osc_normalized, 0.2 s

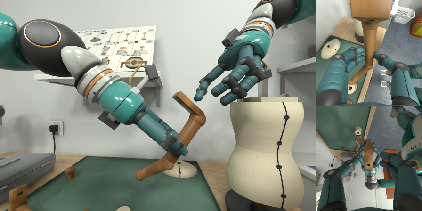R 379 -164 1130, 0 64 -77, -100 0 0, 48, tips 0 -33 145, 12 32 146, -12 32 146. L 379 -92 1037, 0 -77 -64, -100 0 0, 18, tips 0 18 144, 12 -17 146, -12 -17 146. Base. Head -12 2. Camera 197 -19 1115, 98 -21 -3, -21 -98 0

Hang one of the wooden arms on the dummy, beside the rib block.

[0.016, 0.048, -0.047, 0.003, 0.013, 0.000, 0.24, 0.000, 0.000, 0.000, 0.000, 0.000, 0.000, 0.000, 0.000, 0.000, 0.000, 0.000, 0.000, 0.000, 0.000, 0.000, 0.96, 0.000, 0.000, 0.000, 0.000, 0.000, 0.000, 0.000, 0.000, 0.000, 0.000, 0.000, 0.000, 0.000, 0.000]
